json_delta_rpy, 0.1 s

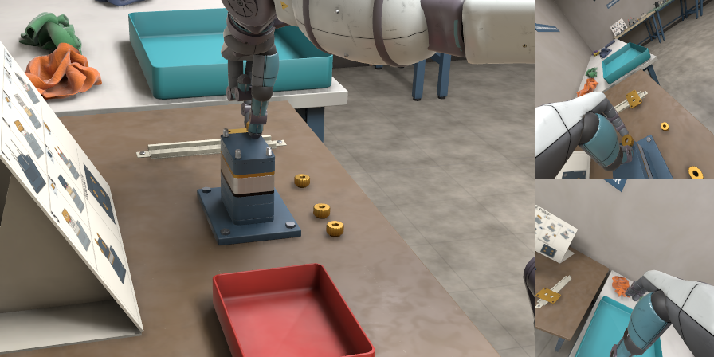R 545 -429 444, 0 0 -100, 100 0 0, 119, tips 21 -14 152, 30 130 154, 6 130 155. L 693 115 134, 0 1 -100, -17 99 2, 7, tips 20 -37 153, 24 -76 154, 9 -54 83. Camera 837 1343 585, -12 -91 -40, -99 13 1

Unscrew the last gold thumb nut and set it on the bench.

{"right": {"position": {"x": 0.0, "y": 0.1, "z": 0.0}}, "left": {"position": {"x": 0.2, "y": 0.9, "z": -0.1}, "rotation": {"roll": 0.0, "pitch": -0.1, "yaw": 7.7}, "grip": 0.00}}
